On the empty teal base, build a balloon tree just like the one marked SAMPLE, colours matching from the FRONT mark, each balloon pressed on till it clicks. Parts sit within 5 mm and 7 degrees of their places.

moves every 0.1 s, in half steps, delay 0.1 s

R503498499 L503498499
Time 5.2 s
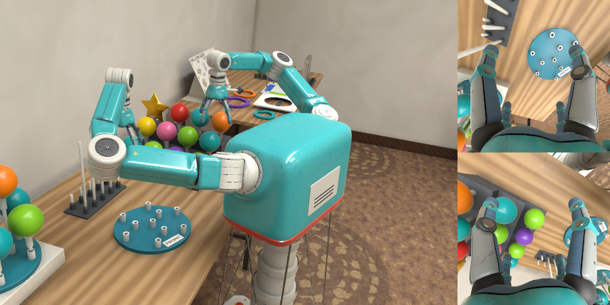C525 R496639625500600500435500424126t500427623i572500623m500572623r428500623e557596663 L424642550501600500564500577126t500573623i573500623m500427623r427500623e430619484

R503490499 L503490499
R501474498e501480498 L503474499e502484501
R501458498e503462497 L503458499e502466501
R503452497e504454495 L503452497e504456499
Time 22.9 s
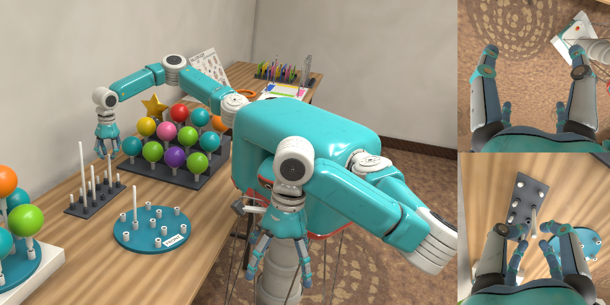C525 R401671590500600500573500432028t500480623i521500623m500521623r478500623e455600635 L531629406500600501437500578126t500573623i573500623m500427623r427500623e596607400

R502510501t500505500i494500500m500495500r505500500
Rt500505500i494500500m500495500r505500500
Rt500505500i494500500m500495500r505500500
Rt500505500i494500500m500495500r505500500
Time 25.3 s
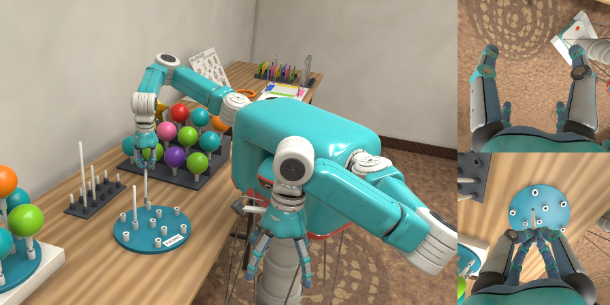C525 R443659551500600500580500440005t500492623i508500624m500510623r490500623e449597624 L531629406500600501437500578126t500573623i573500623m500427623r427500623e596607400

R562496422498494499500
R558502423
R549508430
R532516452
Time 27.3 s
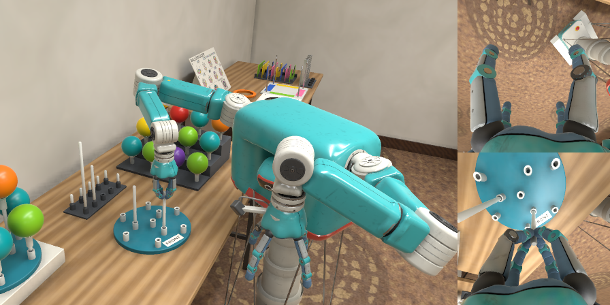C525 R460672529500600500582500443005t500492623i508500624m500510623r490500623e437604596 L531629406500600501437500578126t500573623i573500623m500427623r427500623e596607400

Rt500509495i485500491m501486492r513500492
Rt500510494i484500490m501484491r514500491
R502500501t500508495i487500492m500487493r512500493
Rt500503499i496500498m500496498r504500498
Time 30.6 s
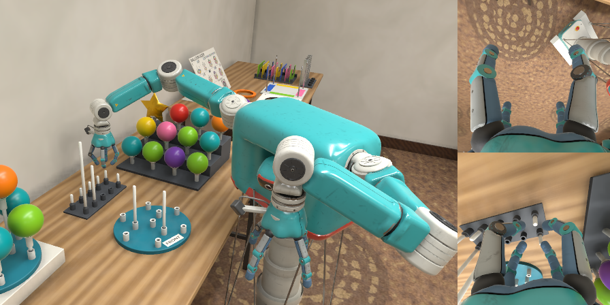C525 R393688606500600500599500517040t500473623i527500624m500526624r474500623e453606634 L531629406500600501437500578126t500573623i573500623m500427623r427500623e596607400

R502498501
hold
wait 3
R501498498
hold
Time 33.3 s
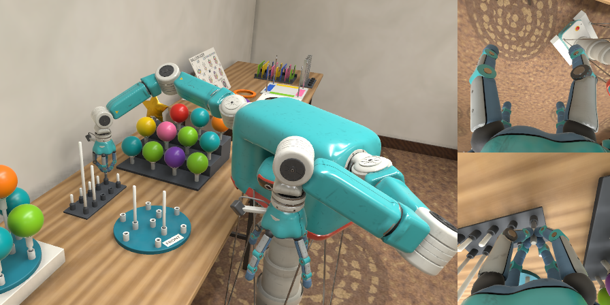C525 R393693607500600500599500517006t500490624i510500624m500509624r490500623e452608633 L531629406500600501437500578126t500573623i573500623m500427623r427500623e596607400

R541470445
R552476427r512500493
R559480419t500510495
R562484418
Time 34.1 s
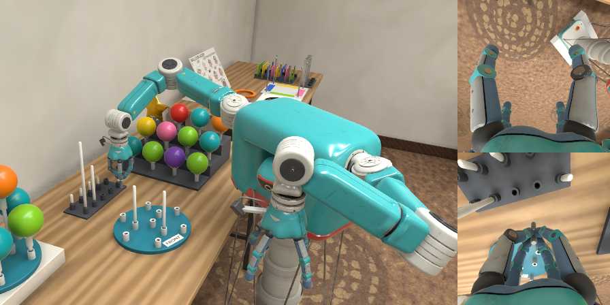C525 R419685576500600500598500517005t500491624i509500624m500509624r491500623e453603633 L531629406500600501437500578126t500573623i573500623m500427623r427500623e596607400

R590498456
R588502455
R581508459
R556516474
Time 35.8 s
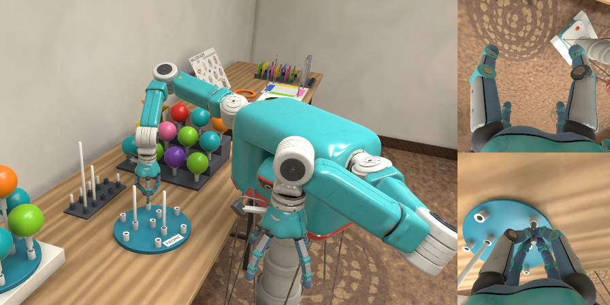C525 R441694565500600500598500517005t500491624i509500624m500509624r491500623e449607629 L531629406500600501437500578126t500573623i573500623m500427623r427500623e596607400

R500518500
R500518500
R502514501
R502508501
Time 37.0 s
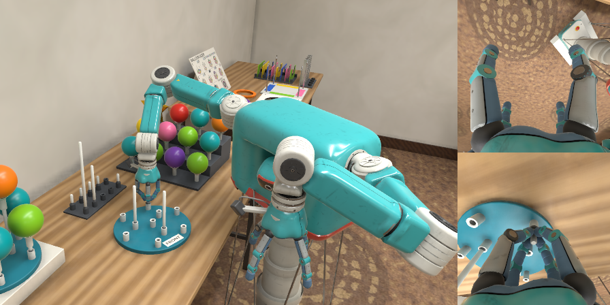C525 R441698565500600500598500518006t500490624i510500624m500510624r490500623e448610628 L531629406500600501437500578126t500573623i573500623m500427623r427500623e596607400

R502480501t500496500i504500500m500504500r496500500
R499468502t500489499i512500499m500512499r488500500
R489456507t500486499i515500499m500515499r485500500
R476448513r488500500
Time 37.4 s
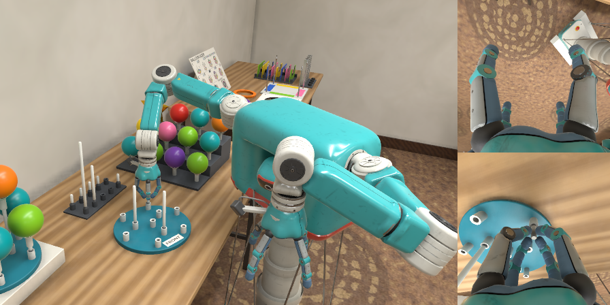C525 R441694565500600500598500517021t500482624i517500624m500516624r483500623e449607630 L531629406500600501437500578126t500573623i573500623m500427623r427500623e596607400

R451454525
R428464534i503500500
R415486542e508488507
R410506544
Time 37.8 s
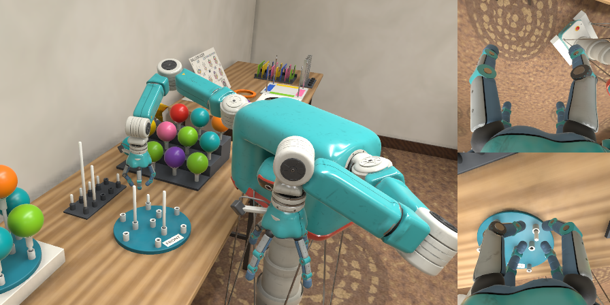C525 R431685570500600500598500517039t500474623i527500623m500526623r474500623e452603633 L531629406500600501437500578126t500573623i573500623m500427623r427500623e596607400

R409514546
R412516549
R413504552499502502500
R416496555
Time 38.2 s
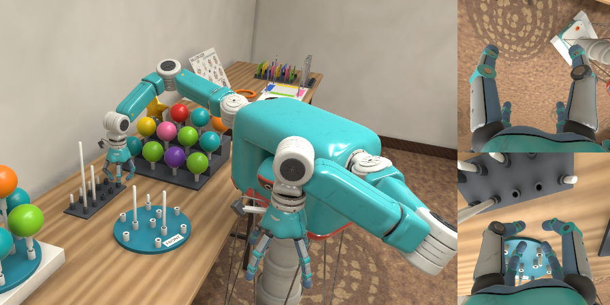C525 R411688580501600500598499517040t500473623i527500623m500527623r474500623e451605632 L531629406500600501437500578126t500573623i573500623m500427623r427500623e596607400

R418490556
R425490554
R447500540
R468510524
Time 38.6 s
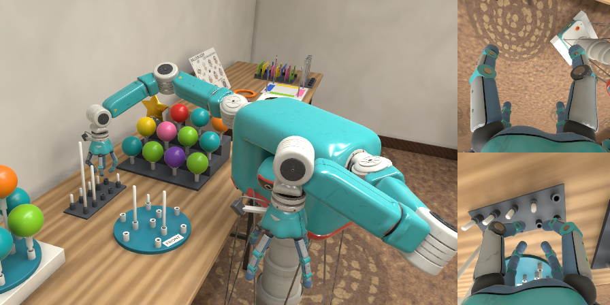C525 R391687593500600500599500517040t500473623i527500623m500527623r474500623e449608629 L531629406500600501437500578126t500573623i573500623m500427623r427500623e596607400

R485510512
hold
hold
hold
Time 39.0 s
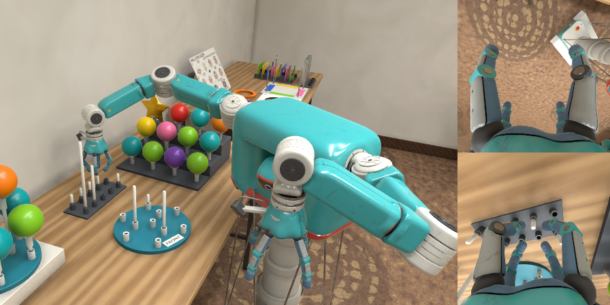C525 R388689595500600500599500517040t500473623i527500623m500527623r474500623e448609628 L531629406500600501437500578126t500573623i573500623m500427623r427500623e596607400

R503512499t500505500i495500500m500495500r505500500
R503530499
R503536499t500505500i495500500m500495500r505500500
R502534501t500505500i495500500m500495500r505500500
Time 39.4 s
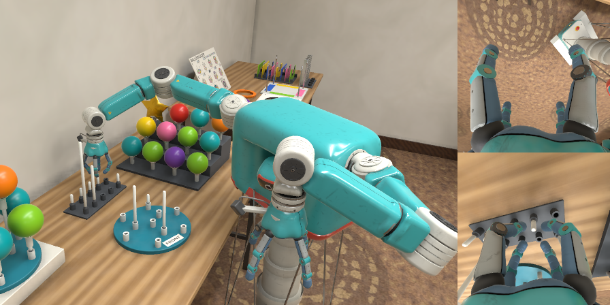C525 R389692595500600500599500517034t500477623i524500623m500524623r476500623e447611627 L531629406500600501437500578126t500573623i573500623m500427623r427500623e596607400

R502528501t500505500i495500500m500495500r505500500
R502520501t500505500i495500500m500495500r505500500
R502510501t500505500i494500500m500495500r505500500
Rt500505500i494500500m500495500r506500500
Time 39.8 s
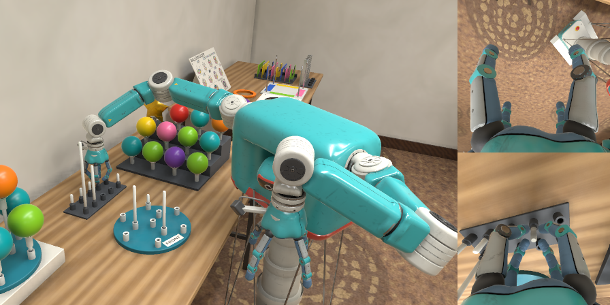C525 R389699595500600500599500517023t500482623i519500623m500519623r481500623e446614626 L531629406500600501437500578126t500573623i573500623m500427623r427500623e596607400

Rt500505500i494500500m500495500r506500500
Rt500505500i494500500m500495500r506500500
Rt500505500i494500500m500494500r506500500
Rt500505500i494500500m500494500r506500500
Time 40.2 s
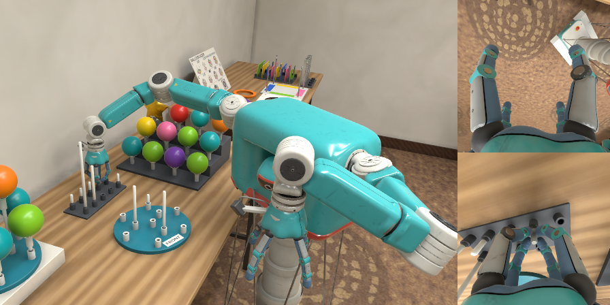C525 R389700595500600500599500517012t500488623i512500624m500514623r488500624e446614626 L531629406500600501437500578126t500573623i573500623m500427623r427500623e596607400

R502494501t500500499i499500499m500494499r506500499
R502486501t500499499m500496499r502500499
R502474501t500506497i490500495m500493496r508500495
R502462501t500511495i484500492m500488493r513500492
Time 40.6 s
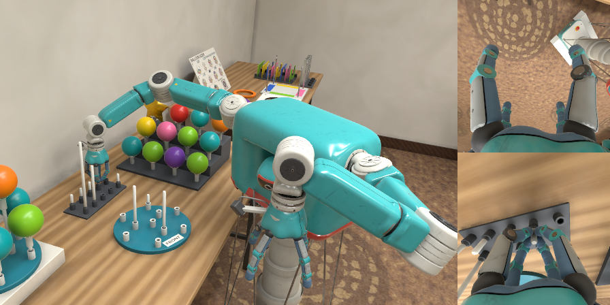C525 R389699595500600500599500517008t500489623i512500624m500510624r491500624e446614626 L531629406500600501437500578126t500573623i573500623m500427623r427500623e596607400

R505456498
R524460481e508472507
R545464463
R563470448499500502500
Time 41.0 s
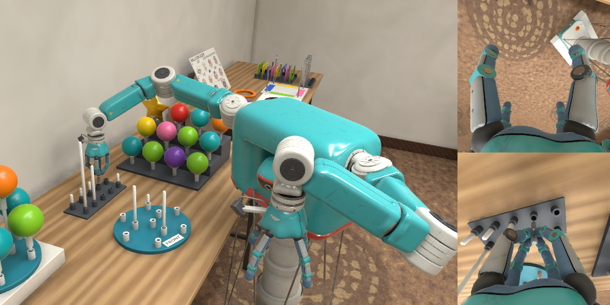C525 R391691593500600500599500517005t500491623i510500624m500509623r491500623e448609628 L531629406500600501437500578126t500573623i573500623m500427623r427500623e596607400

R572476443501498504500
R574480437501498504500
R573484433499500502500
R566486428
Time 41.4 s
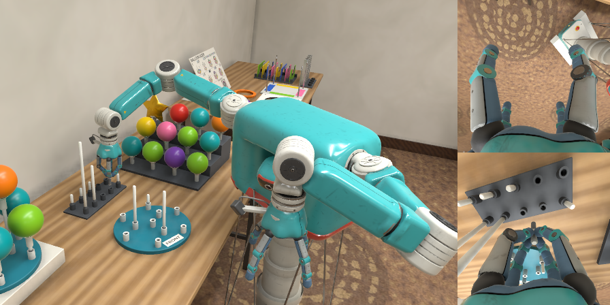C525 R406686580497600500598503518005t500491623i510500624m500509623r491500623e451604631 L531629406500600501437500578126t500573623i573500623m500427623r427500623e596607400

R558492421499500497500
R546498414500500494500
R533502410500498494500
R526506411e463516431
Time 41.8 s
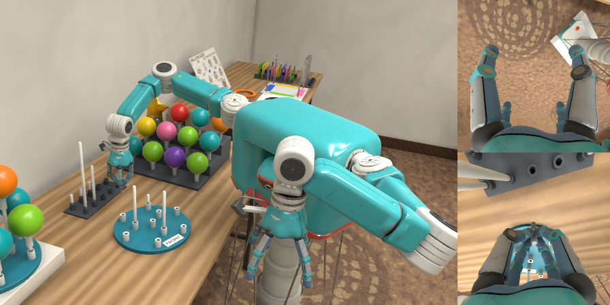C525 R418684563498600500598502517005t500491623i510500624m500509623r491500623e447606625 L531629406500600501437500578126t500573623i573500623m500427623r427500623e596607400

R522510421
R515518446
R510522472
R505514491
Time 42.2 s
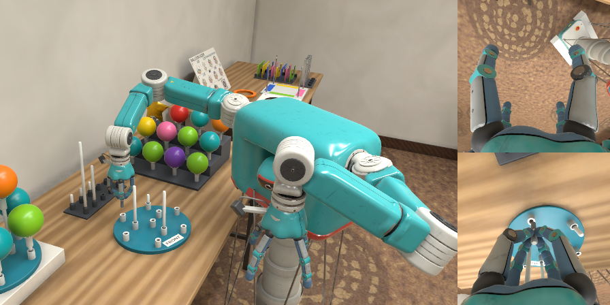C525 R423687546500600500598500518005t500491623i510500624m500509623r491500623e440610612 L531629406500600501437500578126t500573623i573500623m500427623r427500623e596607400

hold
hold
hold
hold
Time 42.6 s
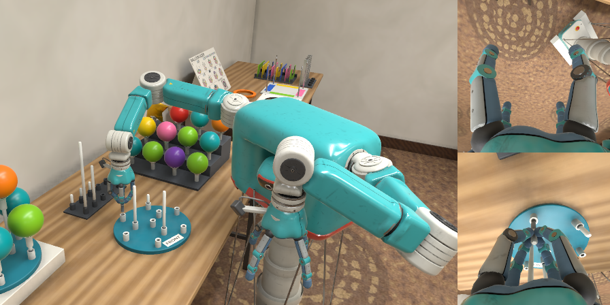C525 R423689545500600500598500518005t500491623i510500624m500509623r491500623e439611611 L531629406500600501437500578126t500573623i573500623m500427623r427500623e596607400

R500498500i486499492m501488493r512499493
R502502501i486499492m501488493r512499493
R502506501i486499492m501488493r512499493
R501510503i486499492m501488493r512499493
R501510503i486498492m501488493r512498493
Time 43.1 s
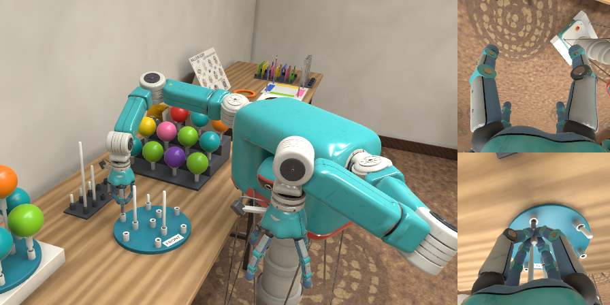C525 R423691545500600500598500518005t500491623i510500624m500509623r492500623e439611611 L531629406500600501437500578126t500573623i573500623m500427623r427500623e596607400

R502512501i486498492m501488493r512498493
R500514500i486498492m501488493r512498493
R499516502i486498492m501488493r512498493
R500518500i486498492m501489493r512498493
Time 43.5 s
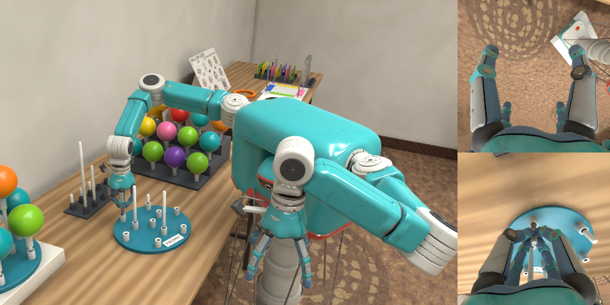C525 R423694545500600500598500518005t500490623i510500624m500509623r492500623e439613610 L531629406500600501437500578126t500573623i573500623m500427623r427500623e596607400

R502518501i486498492m501489493r512498493
R502516501i486498492m501489493r512498493
R500510500i486498493m501489494r512498494
Ri485498492m501489494r512498494
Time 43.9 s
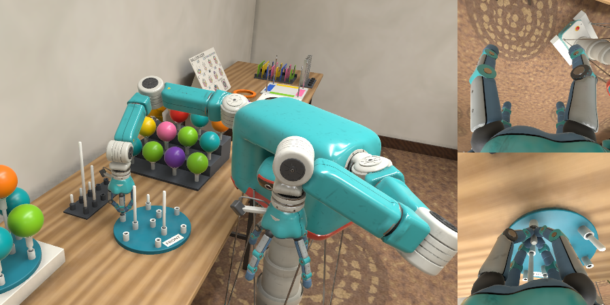C525 R423698545500600500598500518005t500491623i510500624m500509623r492500623e439615609 L531629406500600501437500578126t500573623i573500623m500427623r427500623e596607400

Rt500510495i485498492m501488493r513498493
Rt500511494i483498490m501486492r514498491
Rt500512494i482498489m501484491r516498490
Rt500506497i490499495m501492496r508499496
Rt500499500i500500501m500500501r500500501
R502496501t500498500i502500500m500502500r498500500
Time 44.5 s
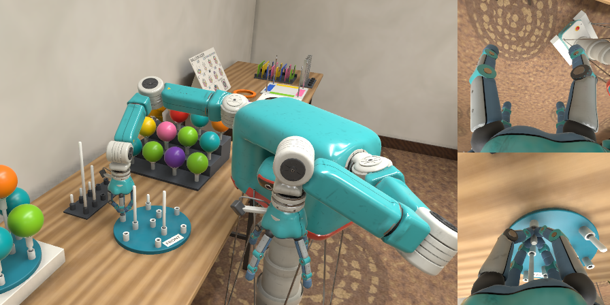C525 R423698545500600500598500518005t500491623i510500624m500509623r491500623e439615609 L531629406500600501437500578126t500573623i573500623m500427623r427500623e596607400

Rt500497500i503500500m500503500r497500500
R499488502t500497499i503500499m500504499r496500499
R499474502t500493500i508500499m500508500r491500500
R498454506t500485500i515500499m500515500r484500500
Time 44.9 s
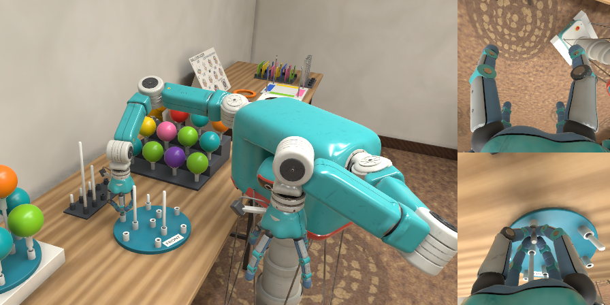C525 R423697545500600500598500518012t500487623i513500624m500512623r488500623e439615609 L531629406500600501437500578126t500573623i573500623m500427623r427500623e596607400

R495434513t500487500
R489420526i509500500
R480410537
R475404546
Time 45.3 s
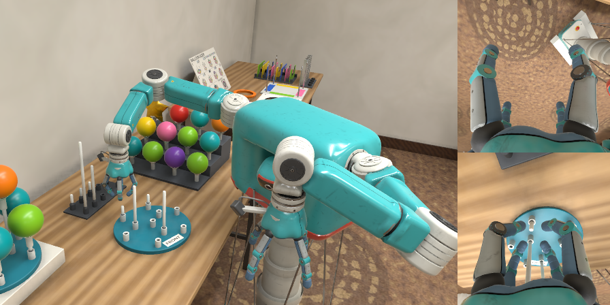C525 R421682549500600500598500518039t500474623i526500623m500525623r474500623e441609614 L531629406500600501437500578126t500573623i573500623m500427623r427500623e596607400

R472402549
R472404549
R469406550
R464408547502500501500e519470518
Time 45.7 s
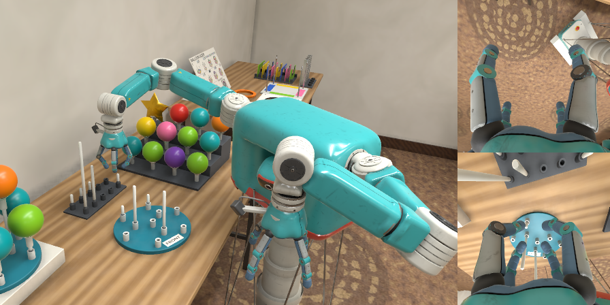C525 R414662559500600499598500518040t500473623i526500623m500527623r473500623e447601623 L531629406500600501437500578126t500573623i573500623m500427623r427500623e596607400

R459408538
R458424521
R458450498
R456468497
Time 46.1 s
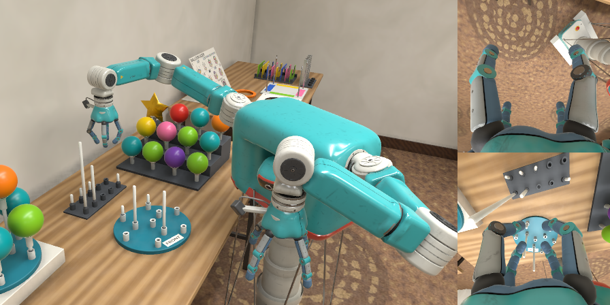C525 R405644566500600500598500518040t500473623i526500623m500527623r473500623e449596625 L531629406500600501437500578126t500573623i573500623m500427623r427500623e596607400

R450474520
R442486549500502500500
R435504568
R430522575
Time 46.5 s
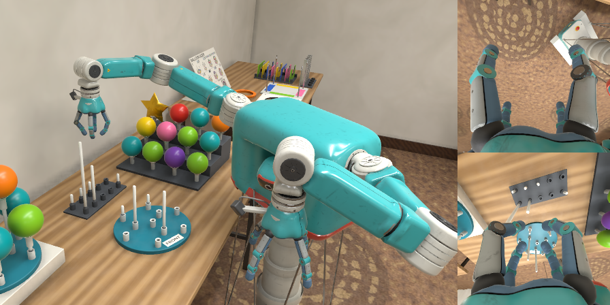C525 R393640572500600500599500517040t500473623i526500623m500527623r473500623e447596620 L532629406500600501437500578126t500573623i573500623m500427623r427500623e596607400

R430536575
R436548572
R439558567
R454570551
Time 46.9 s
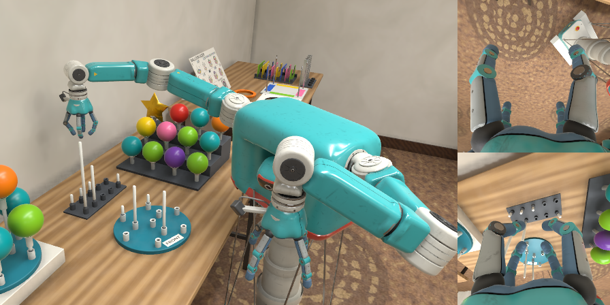C525 R379650588501600500599499517040t500473623i526500623m500527623r473500623e444600619 L531629406500600501437500578126t500573623i573500623m500427623r427500623e596607400

R474578531
R500584506
R525586479e507516517
R541584462
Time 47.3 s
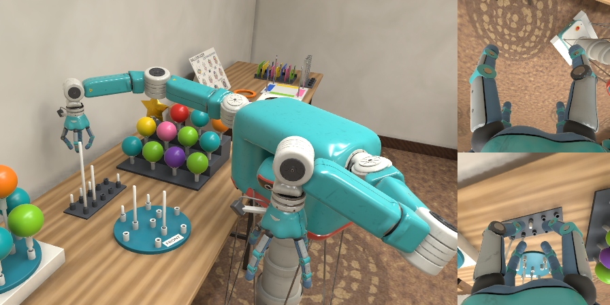C525 R376671592500600501598500517040t500473623i526500623m500527623r473500623e443608618 L531629406500600501437500578126t500573623i573500623m500427623r427500623e596607400

R549580454
R543572464
R527558478
R515536488
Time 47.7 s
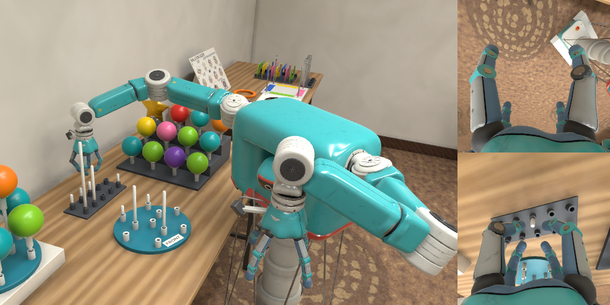C525 R383685584500600501598500517040t500473623i526500623m500527623r473500623e443611620 L531629406500600501437500578126t500573623i573500623m500427623r427500623e596607400

R506514496
hold
hold
R502514501t500504500i496500500m500496500r505500500
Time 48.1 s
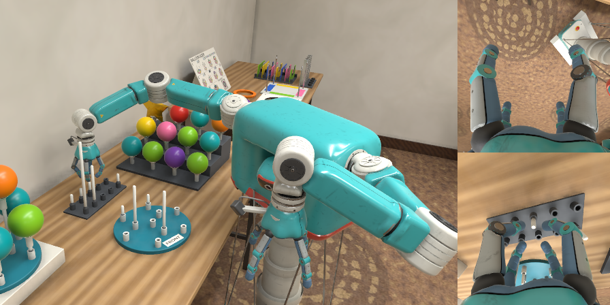C525 R384689583500600501598500517040t500473623i526500623m500527623r473500623e443613619 L531629406500600501437500578126t500573623i573500623m500427623r427500623e596607400

R500530500t500505500i495500500m500495500r506500500
R499536502500502500500t500505500i495500500
R499532502t500505500i495500500m500495500r506500500
R502526501t500505500i495500500m500495500r506500500
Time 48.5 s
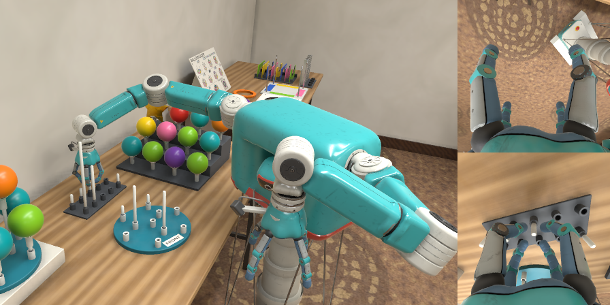C525 R384697583500600501599500516030t500479623i522500623m500522623r479500624e442616618 L531629406500600501437500578126t500573623i573500623m500427623r427500623e596607400

R502520501t500505500i495500500m500495500r506500500
Rt500505500i495500500m500495500r506500500
Rt500505500i494500500m500495500r506500500
Rt500505500i494500500m500495500r506500499
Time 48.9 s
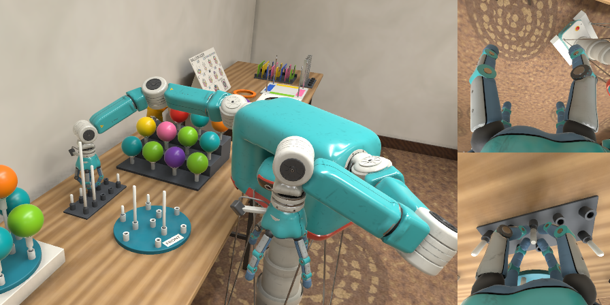C525 R384700583500600501599500516020t500484623i517500623m500517623r484500624e442618617 L531629406500600501437500578126t500573623i573500623m500427623r427500623e596607400

Rt500505500i494500500m500495500r507500499
Rt500505500i494500500m500495500r506500500
R502498501t500505500i494500500m500495500r505500500
R502496501i499500499m500494500r501500500
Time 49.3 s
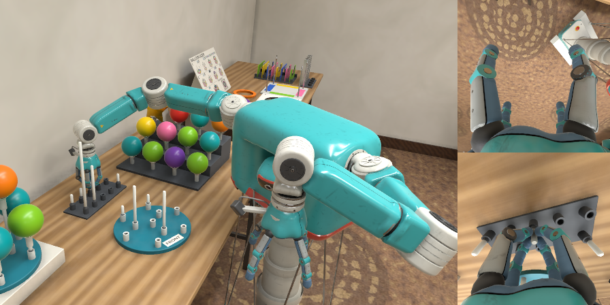C525 R384699583500600501599500516009t500489623i511500624m500512623r490500624e442618617 L531629406500600501437500578126t500573623i573500623m500427623r427500623e596607400

R502486501t500500499m500494500r500500499
R500472500t500504497i492500496m500495497r507500496
R500458500t500509495i486500493m500490493r514500493
R502446501t500513493i481500490m500485489r519500489
